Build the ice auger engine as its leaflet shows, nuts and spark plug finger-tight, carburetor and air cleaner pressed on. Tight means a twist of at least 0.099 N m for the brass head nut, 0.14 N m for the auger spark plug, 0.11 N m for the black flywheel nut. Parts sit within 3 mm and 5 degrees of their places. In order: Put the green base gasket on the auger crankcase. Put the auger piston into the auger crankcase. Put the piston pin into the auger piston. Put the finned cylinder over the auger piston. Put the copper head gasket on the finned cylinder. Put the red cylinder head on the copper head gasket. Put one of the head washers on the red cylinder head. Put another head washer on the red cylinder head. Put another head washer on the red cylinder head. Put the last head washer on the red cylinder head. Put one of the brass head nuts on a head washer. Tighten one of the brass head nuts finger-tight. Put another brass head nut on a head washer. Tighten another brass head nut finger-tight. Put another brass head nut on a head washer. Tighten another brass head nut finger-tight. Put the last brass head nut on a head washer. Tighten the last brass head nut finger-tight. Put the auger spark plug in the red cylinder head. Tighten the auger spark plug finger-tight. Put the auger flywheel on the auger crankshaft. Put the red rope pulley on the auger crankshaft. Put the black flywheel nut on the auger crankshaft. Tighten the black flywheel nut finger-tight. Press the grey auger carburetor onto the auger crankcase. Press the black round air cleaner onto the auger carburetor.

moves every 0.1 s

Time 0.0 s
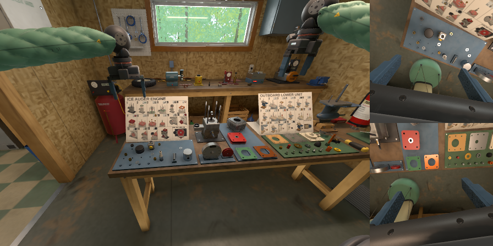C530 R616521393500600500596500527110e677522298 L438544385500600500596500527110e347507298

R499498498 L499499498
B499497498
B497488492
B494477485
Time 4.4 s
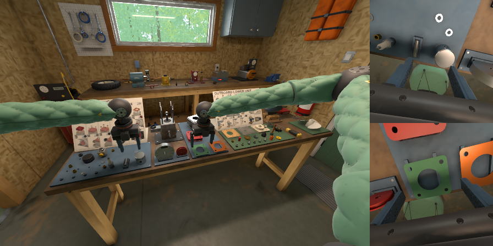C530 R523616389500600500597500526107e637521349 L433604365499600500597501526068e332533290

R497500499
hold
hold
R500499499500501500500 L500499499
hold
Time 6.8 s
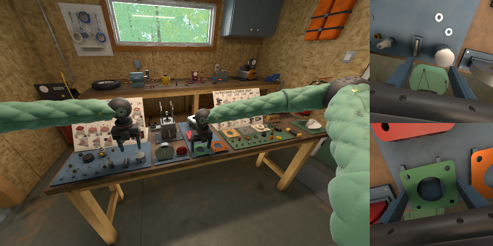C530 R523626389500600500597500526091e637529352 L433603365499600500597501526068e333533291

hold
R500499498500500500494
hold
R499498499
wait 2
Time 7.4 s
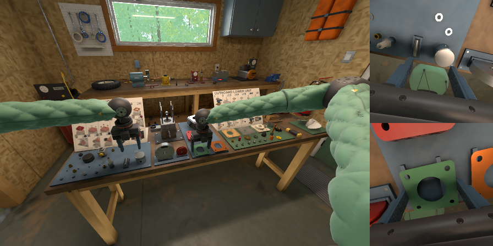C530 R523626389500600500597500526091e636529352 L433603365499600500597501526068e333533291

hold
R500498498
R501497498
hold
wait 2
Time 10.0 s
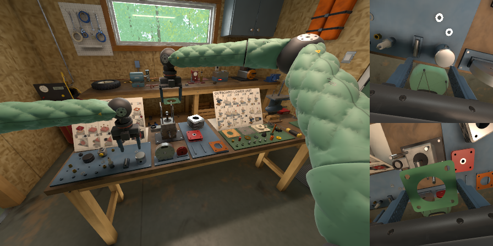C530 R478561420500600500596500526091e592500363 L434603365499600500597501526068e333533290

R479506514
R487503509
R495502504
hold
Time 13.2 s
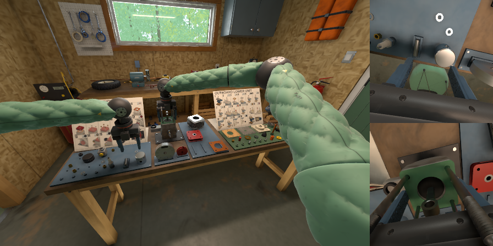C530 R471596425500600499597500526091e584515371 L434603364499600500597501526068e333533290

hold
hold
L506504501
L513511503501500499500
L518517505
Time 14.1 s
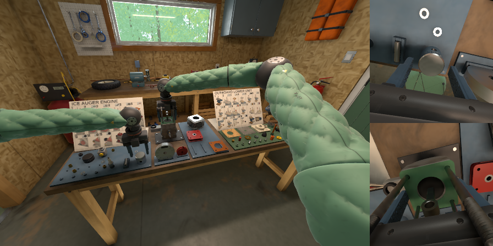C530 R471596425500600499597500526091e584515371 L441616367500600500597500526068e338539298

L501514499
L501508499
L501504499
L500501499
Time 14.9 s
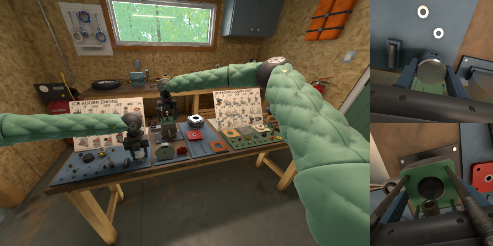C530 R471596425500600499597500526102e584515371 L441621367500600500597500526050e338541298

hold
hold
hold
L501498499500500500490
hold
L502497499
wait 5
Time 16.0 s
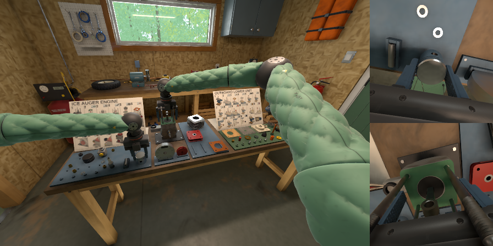C530 R471596425500600499597500526102e584515371 L442621367500600500597500526049e338541299

R500489499 L501488500
R500477499 L501476500
R501462499e494489498 L501461501e503484499
R503454499e495486496 L503451503e505479501
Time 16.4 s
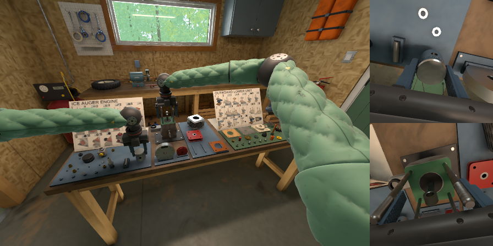C530 R471590425500600499597500526102e585511369 L442614367500600500597500526049e338537297

R506447502500499500500e496485495 L506446508e509478505
R511446505500498500500e497487495 L508445514e513478510
R518451511500497500500e501490496 L511449520e518481514
R525459516500496500508e504494497 L513451525e521482517
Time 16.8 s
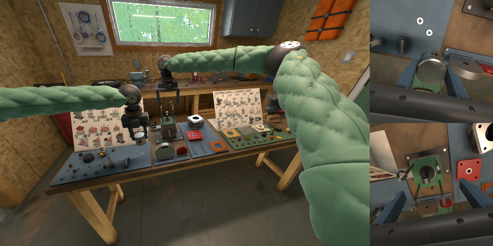C530 R476566428500600499596500529102e587503366 L445590373500600500597500526049e342526300

R534471522500495500500e510501498 L516453529e525483520
R540487524500493500500e513509500 L517455530e527485522
R543504526500493500500e515516502 L519457533e531486523
R542517525501493500500e514521504 L519460535e532486524
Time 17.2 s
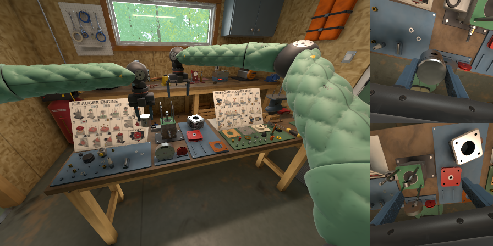C530 R491560438499600499593501538110e595504364 L452571387500600500597500526049e353517307

R539527523501494499500e512524506 L519463537
R536532522501494499500e510525507 L520465539
R531536519500494500500e507526507 L521470540
R529539518500495500500e506527507 L522473542
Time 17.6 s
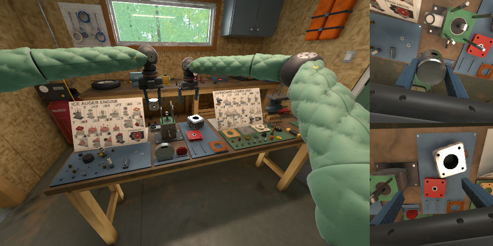C530 R507574448500600500589501546110e603513365 L460557404500600500597500526049e368511317

R526541515501496500500e503527508 L522482542
R523541513501496500500e502527508 L521490542
R518536511501497500500e499525508 L517506534
R514532508500498500500e496522508 L512520525
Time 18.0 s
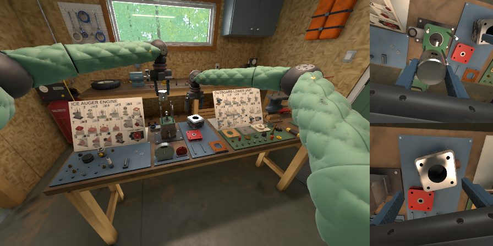C530 R517592455499600500586501551110e607522365 L469553421500600500597500526049e384510326

R509521505500498499500 L505531512
R506514503 L501533504
R502504500 L499525499
R501500499 L500518498
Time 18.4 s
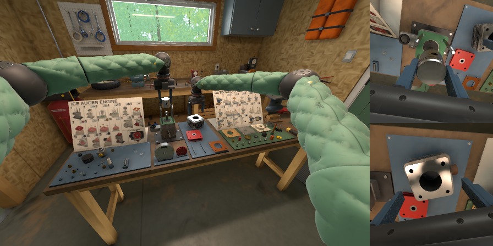C530 R520599457500600500585500553110e608525366 L471565425500600500597500526049e386517329

L500507498
L500501499
hold
hold
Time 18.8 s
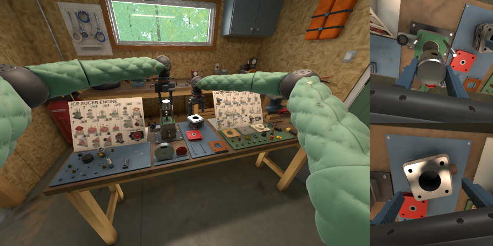C530 R520599457500600500585500553110e608525366 L471569425500600500597500526049e386518330

R499498498
hold
L498498498
L498498497
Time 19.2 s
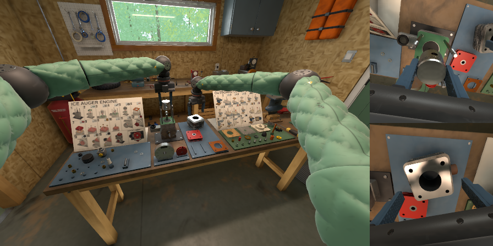C530 R520599457500600500585500553110e608525366 L470569425500600500597500526049e385518330

hold
hold
hold
L499503499
L499508499
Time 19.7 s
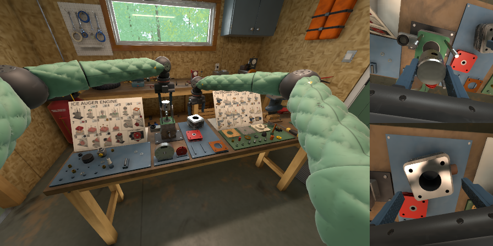C530 R520599457500600500585500553110e608525366 L470570425500600500597500526049e385519330

L499510499
L499510498
L499511498
L499512499
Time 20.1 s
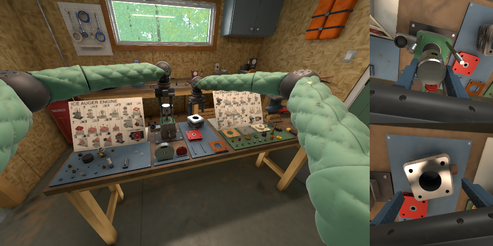C530 R520599457500600500585500553110e608525366 L470576425500600500597500526049e384522330

L499514499
L500514498
L500511498
L499506498
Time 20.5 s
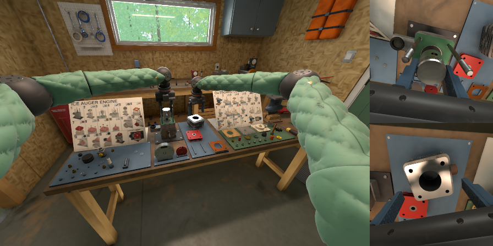C530 R520599457500600500585500553110e608525366 L470582425500600500597500526049e384525331

L499501499
hold
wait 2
L499498498500500500513
hold
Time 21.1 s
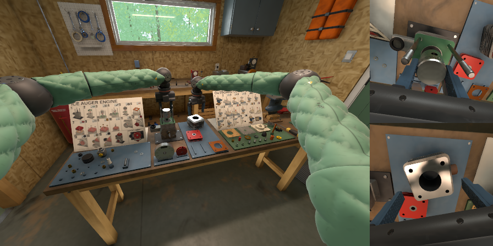C530 R520599457500600500585500553110e608525366 L470583425500600500597500526052e384526331

hold
hold
L500493499
L500484499
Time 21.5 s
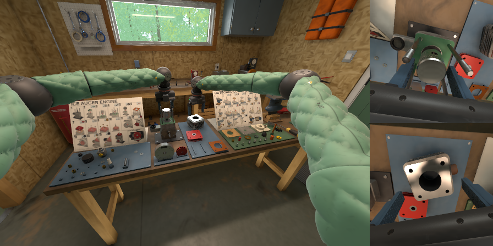C530 R520599457500600500585500553110e608525366 L470581425500600500597500526062e384525331

L499470497e509489501
L497457495
L492452488
L485459479
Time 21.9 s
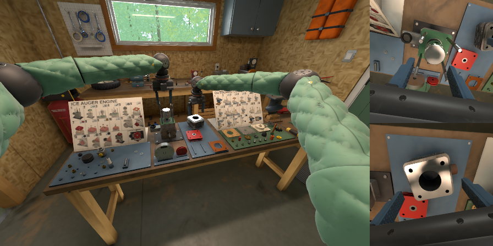C530 R520599457500600500585500553110e608525366 L468564422500600501597500526062e383517328

L478474469500500500460
L472490461500500500460
L469504456500500500460e462505479
L469514455500500500468e461510478
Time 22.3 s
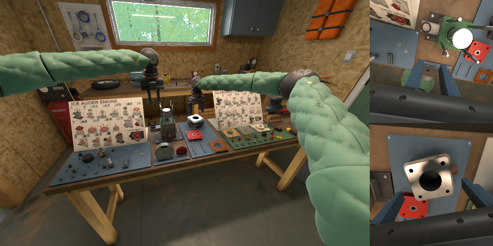C530 R520599457500600500585500553110e608525366 L457562405500600501597500526023e368514318

L471522456e463513478
L473527459e466517479
L473530460e467519479
L474532462e469520479
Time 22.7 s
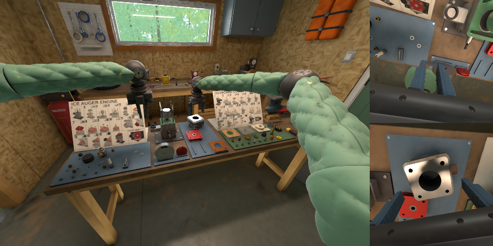C530 R520599457500600500585500553110e608526366 L446574389500600501597500526020e351518306

L475534463
L475536463
L475537464499500500500
L477538465
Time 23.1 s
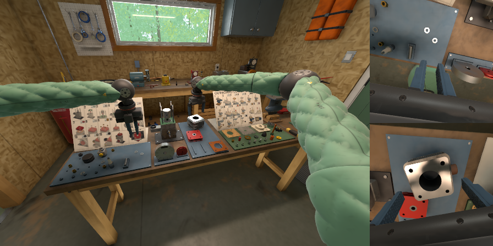C530 R520599457500600500585500553110e608525366 L437588375500600501597500526020e338526295

L478539467e479522480
L479540469e481520480
L482537472
L484534476
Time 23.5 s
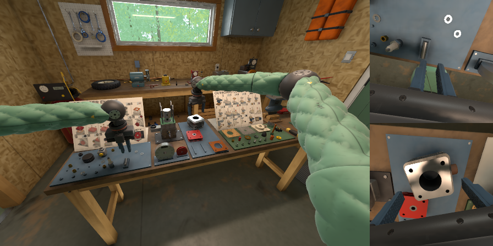C530 R520599457500600500585500553110e608525367 L427607362500600501597500526020e329534285

L488525482
L492518487
L496509492
L498503497
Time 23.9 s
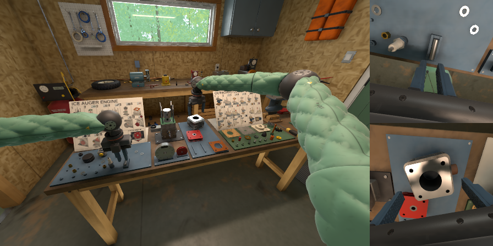C530 R520599457500600500585500553110e609526367 L424613357500600500597500526020e325539280

hold
hold
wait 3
L501498500
hold
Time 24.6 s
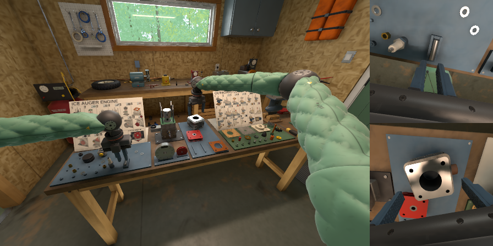C530 R520599457500600500585500553110e608526367 L424614357500600500597500526020e325540281

L501499499
hold
hold
L500507499
L500516499500499500500
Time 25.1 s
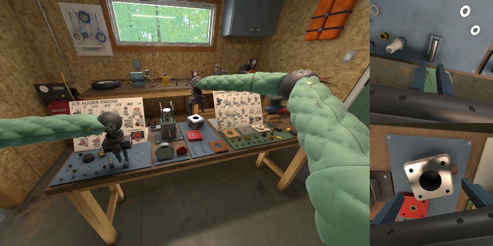C530 R520599457500600500585500553110e608525367 L424616357500600500597500526020e325540281

L500519499e503509507
L500516499
L500511498
L500506498
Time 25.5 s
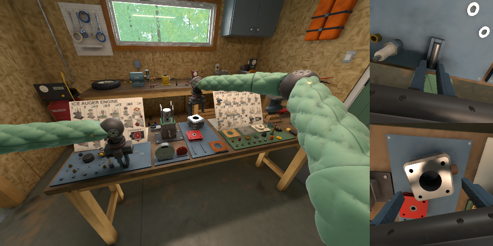C530 R520599457500600500585500553110e608526367 L424623357500600500596500527020e326543282

hold
hold
L500499499500500500487
hold
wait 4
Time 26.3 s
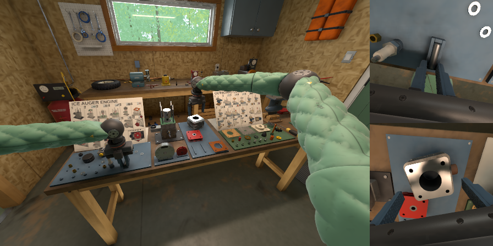C530 R520599457500600500585500553110e608526367 L424623357500600500596500527011e326543282

hold
hold
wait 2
L501488500
L502476500
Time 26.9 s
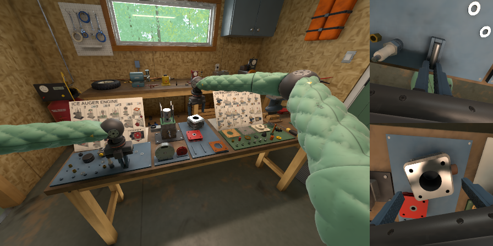C530 R520599457500600500585500553110e608526367 L425622357500600500596500527011e326543282

L504462503
L508453506e508480508
L513447512e513475514
L518449516e518476520
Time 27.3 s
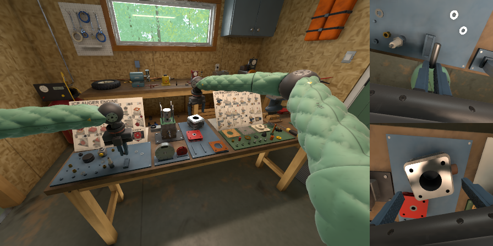C530 R520599457500600500585500553110e609526367 L428604360500600500596500527011e328534284

L522451520
L525455522
L527457525
L530459527
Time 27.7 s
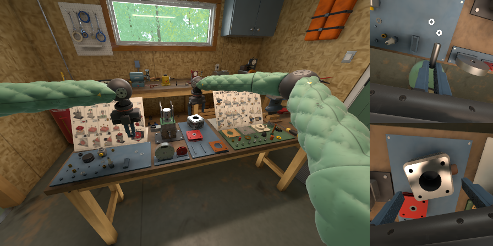C530 R520599457500600500585500553110e608525367 L438584370500600500596500527011e338524293

L532463529e534483533
L533465530e537483533
L534469531e539487533
L535472532501501500500e541490533
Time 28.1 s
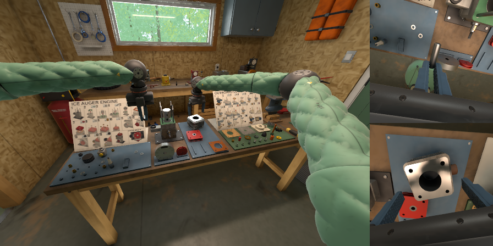C530 R520599457500600500585500553110e608526366 L450571382500600500596500527011e352516306

L536476534e544493534
L538481535e547496535
L537492534e545502533
L533503531e541508530
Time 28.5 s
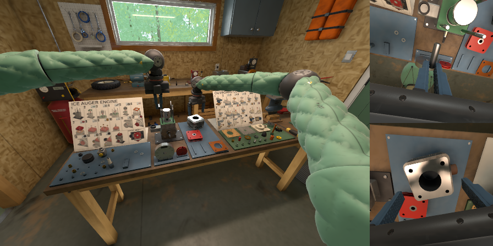C530 R520599457500600500585500553110e608525366 L468562399500600500597501526011e370512319

L524519523e531516525
L515531514e519522519
L506537505e508525513
L500536500e503525510
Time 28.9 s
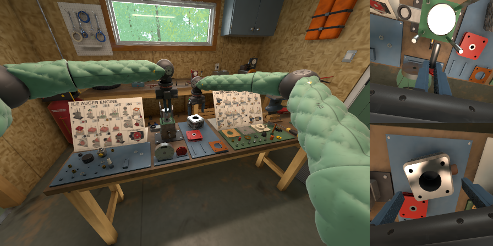C530 R520599457500600500585500553110e608525366 L476574406499600500597500526011e377518325

L499528498e501521507
L499518499e503514506
L500508499
hold
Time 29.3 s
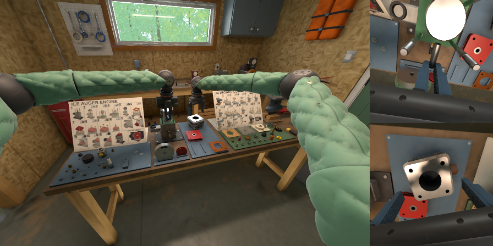C530 R520599457500600500585500553110e608525366 L476583406500600500597500526011e377522326

L499498498
hold
hold
hold
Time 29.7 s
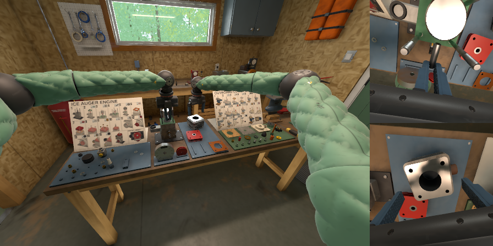C530 R520599457500600500585500553110e608525366 L476584406500600500597500526011e377522326

hold
L499499498
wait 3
L498498502
L498498506
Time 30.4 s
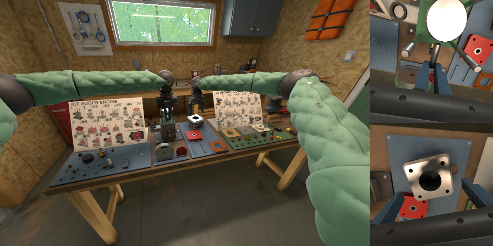C530 R520599457500600500585500553110e608525366 L475584407500600500597500526011e376522326

L497498507
L497498507
L497498508
L497498508
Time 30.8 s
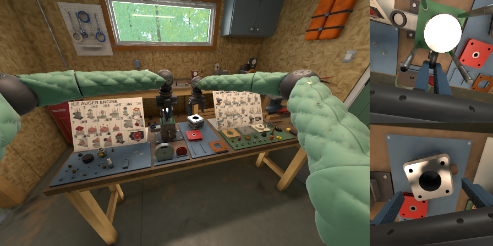C530 R520599457500600500585500553110e608525366 L474583411500600500597500526011e378523327

L497499508
L497499509
L497498509
L497498508
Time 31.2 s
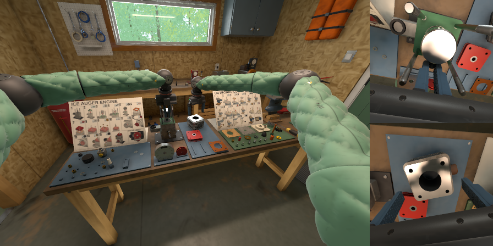C530 R520599457500600500585500553110e608525366 L473583415500600500597500526011e379524328

L498498504
hold
hold
L499499499500500500510
L499499499500500500509
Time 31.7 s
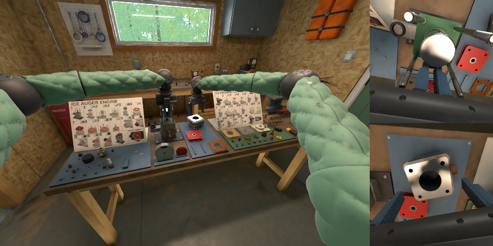C530 R520599457500600500585500553110e608525366 L473583416500600500597500526011e380524329

hold
hold
L500498498501500500500
L500498496506500501500
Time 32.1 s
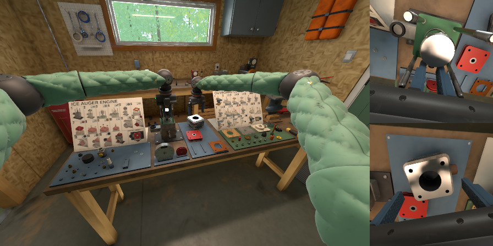C530 R520599457500600500585500553110e608525366 L473584416499600502597500526020e380524328

L501499494511500502500
L501499491514500503500
L502499491515500504500
L501498493514500504500
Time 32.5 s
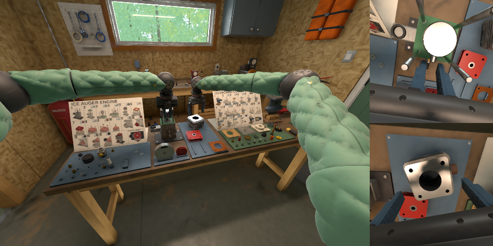C530 R520599457500600500585500553110e608525366 L473584413495598519597500526020e376520325

L501499494510500503500e500495498
L500499496505500501500
L500498498502500500500
L499499499
L499499499500500500481
